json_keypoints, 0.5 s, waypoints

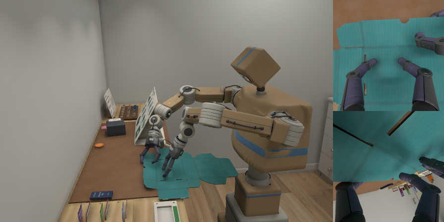R 567 -43 21, 23 66 -72, -71 62 34, 45, tips 0 -32 130, 0 30 131. L 491 37 25, 48 0 -88, -1 -100 -1, 48, tips 0 30 146, 0 -35 147. Base. Camera 560 1185 693, -7 -95 -30, -100 8 -3
{"right": {"points": [539.1, -122.3, 107.4, 589.7, -63.6, 10.2, 543.8, -23.3, 32.4], "thumb": [0.0, -31.6, 130.1], "index": [0.0, 30.0, 130.6]}, "left": {"points": [433.5, 36.5, 130.7, 490.2, 2.9, 24.7, 491.0, 71.0, 25.5], "thumb": [0.0, 30.1, 146.0], "index": [0.0, -34.7, 147.1]}, "base": [0.0, 0.0, 0.000]}

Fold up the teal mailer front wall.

{"right": {"points": [506.2, -108.8, 149.8, 556.4, -65.2, 45.3, 506.2, -29.6, 54.5], "thumb": [0.0, -29.0, 128.5], "index": [0.0, 30.2, 130.7]}, "left": {"points": [434.5, 36.3, 120.2, 490.9, 18.5, 13.9, 491.3, 58.0, 14.8], "thumb": [0.0, 23.5, 143.9], "index": [0.0, -20.6, 143.5]}}
